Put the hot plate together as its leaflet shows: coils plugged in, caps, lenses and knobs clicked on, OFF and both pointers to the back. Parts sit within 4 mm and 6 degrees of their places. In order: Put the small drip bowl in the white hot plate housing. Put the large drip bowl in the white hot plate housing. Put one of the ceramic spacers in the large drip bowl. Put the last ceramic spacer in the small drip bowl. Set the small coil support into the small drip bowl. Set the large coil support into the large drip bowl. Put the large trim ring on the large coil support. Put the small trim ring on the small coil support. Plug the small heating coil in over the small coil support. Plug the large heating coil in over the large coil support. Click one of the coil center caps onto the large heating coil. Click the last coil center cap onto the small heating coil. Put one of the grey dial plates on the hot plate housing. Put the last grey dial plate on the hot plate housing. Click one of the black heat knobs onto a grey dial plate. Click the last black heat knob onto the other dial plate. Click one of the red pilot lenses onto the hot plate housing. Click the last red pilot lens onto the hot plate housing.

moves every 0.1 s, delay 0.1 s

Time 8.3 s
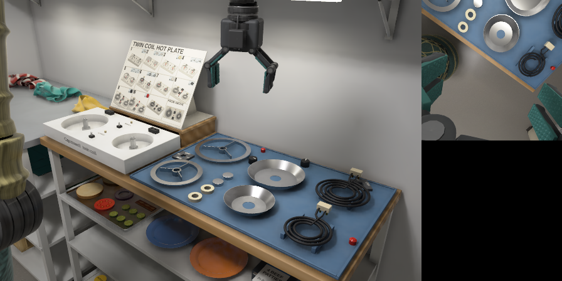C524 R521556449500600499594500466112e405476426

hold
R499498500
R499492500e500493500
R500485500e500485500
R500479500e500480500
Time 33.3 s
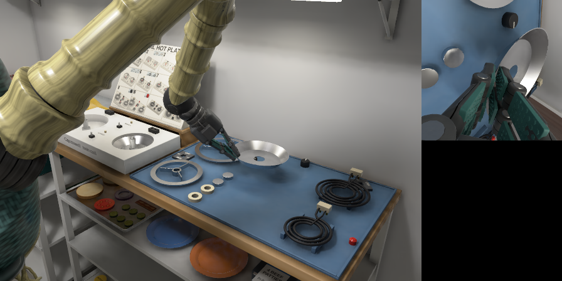C524 R512619502566574511573433512005e506485424

R448495513500496501500e483492528
R449496513500496501500e482492529
R449496515500495502500e481492530
R449496516500495502500e479493531
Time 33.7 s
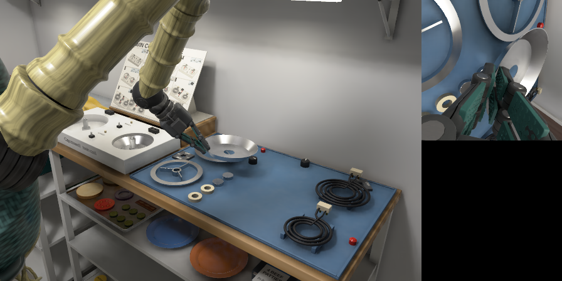C524 R492617507564575514573434517005e498481437

R449495517499496501500e477494532
R450495518499496501500e476495531
R450496519500496502500e476495531
R450496521500496502500e475496531
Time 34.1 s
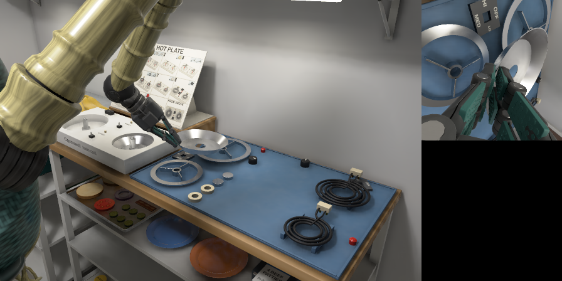C524 R470615515562577517573436522005e487479451

R451495522500495501500e474498531
R452495524500495501500e473499529
R453495525500496502500e473500528
R453496526500496502500e473501528
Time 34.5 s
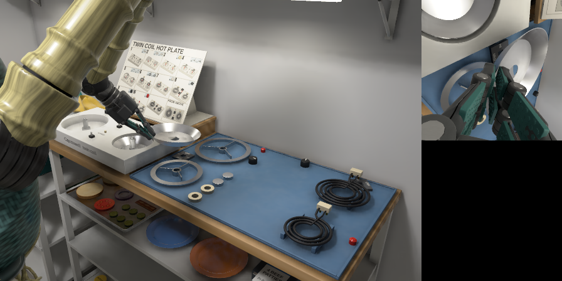C524 R446613526559578521573438527005e475478464

R453495528500495501500e472502528
R454495528500495501500e472503526
R454495528500496501500e473504525
R454495527500496501500e473505524
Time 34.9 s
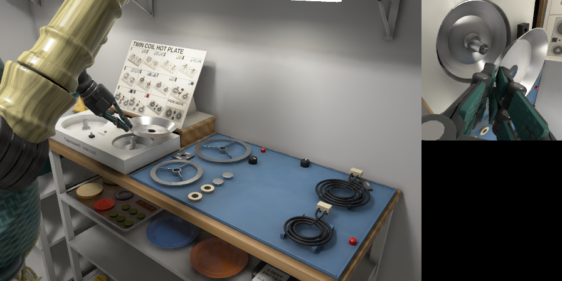C524 R428611537556579524572439532005e463479476

R454496527500495501500e473506523
R454495528500495501500e473506521
R454495528500495502500e472507521
R455495527500495502500e473507520
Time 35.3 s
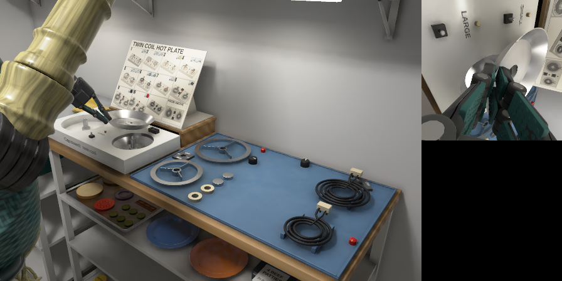C524 R408609549553580527571440537005e451482486

R455495527500496501500e472509520
R454495527500496501500e477515522
R454495527500495501500e481519523
R455495528500495501500e477516521
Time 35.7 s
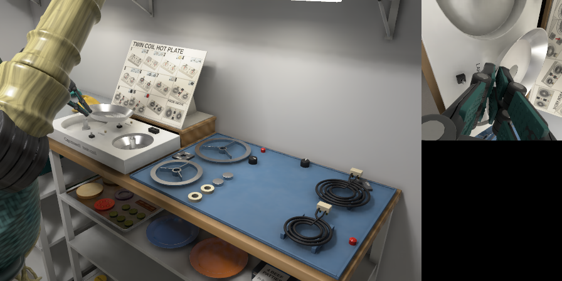C524 R388606561550582529570442543005e440488496

R455495527500496501500e477518520
R456498525500496501500e489533527
R464508522500496501500e500546531
R475517518500497501500e504550530
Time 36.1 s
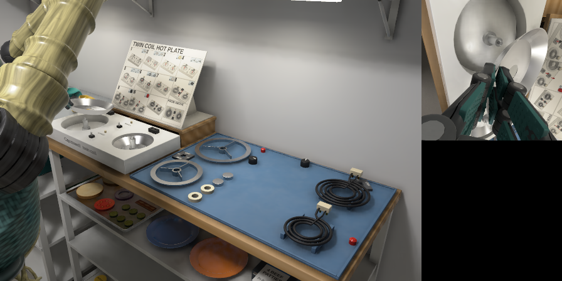C524 R368605573547583531568444547005e435502507

R487521509e506541522
R495519502e503522511
R499511499e501508504
Re501502501
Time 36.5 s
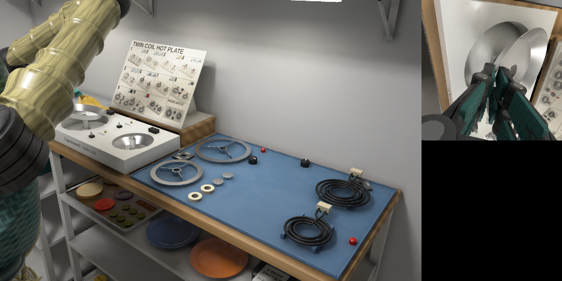C524 R363614576545583532567444549005e436514513

hold
hold
R500505500501500499500
R501511500e501514506
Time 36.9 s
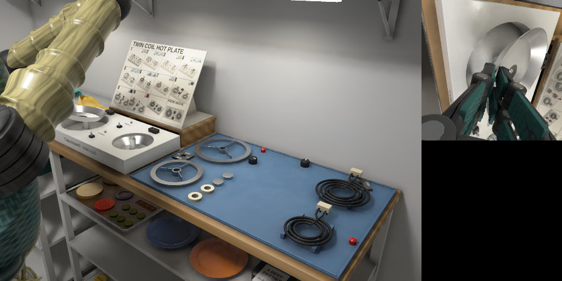C524 R363614577545583532567444549005e435514514

R501514500501500499500e507522508
R501513501e506520507
R500512500e502513505
R499512499e499508504
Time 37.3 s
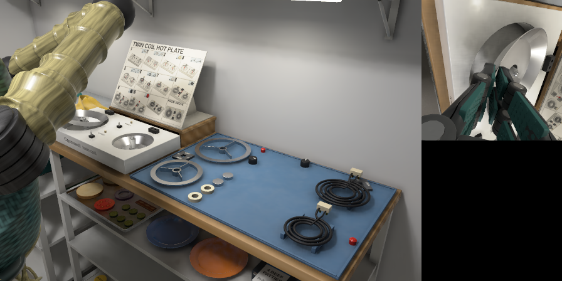C524 R363620577546582533567443548005e438523517

R500509500
R501506501
R502504501
R502503501
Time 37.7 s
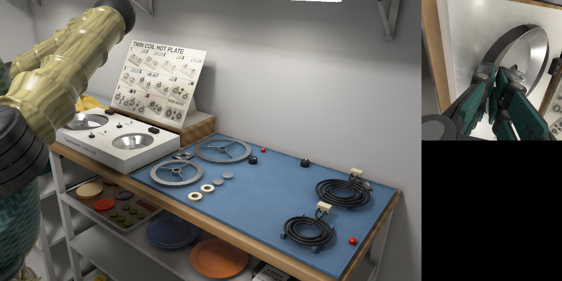C524 R363624577546582533567443548005e437524518

R501502500
hold
hold
hold
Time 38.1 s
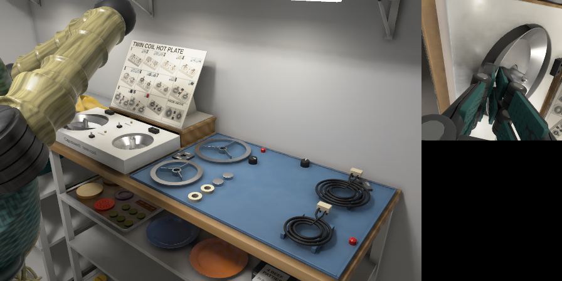C524 R364625577546582533567443548005e438524518

R500500500500500500514
R500500500500500500507
hold
hold
R498495498
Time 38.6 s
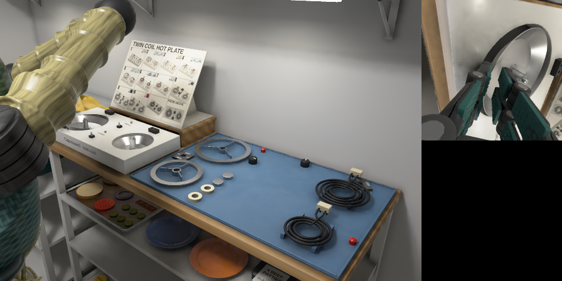C524 R364625577546582533567443548013e438525518

R494487496
R493477494e499490496
R495469493e503488494
R508474487499503501500e514485490
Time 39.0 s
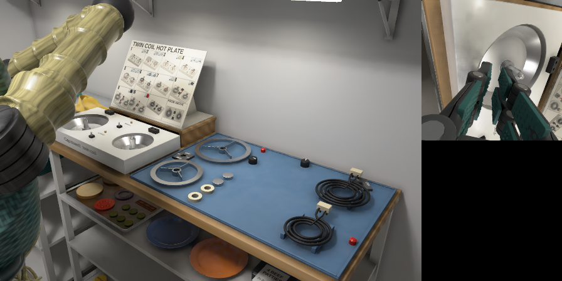C524 R361616575546582533567443548013e438520516

R529488478498507503500e531492488
R543499472497509504500e545497485
R547504470497510505500e549499482
R547504470497510505500e549500480
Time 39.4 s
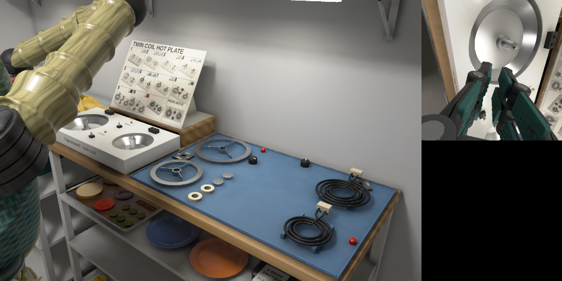C524 R375613565545585526574448543013e455517509

R546504470496510505500e549501478
R546505470496510505500e549502475
R547506469497510505500e549503472
R547504469498510505500e550504468
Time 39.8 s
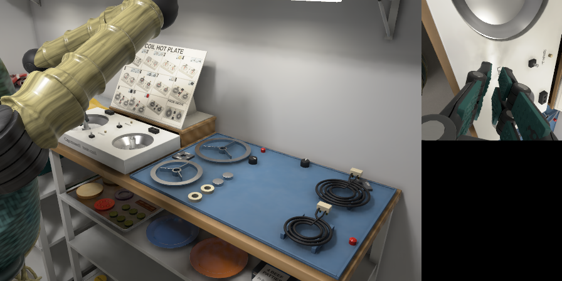C524 R398615550540590515585457531013e477518498

R546503470498510505500e548505466
R546505470497511505500e547505463
R546505470497511505500e546506460
R546504470498510505500e546508456
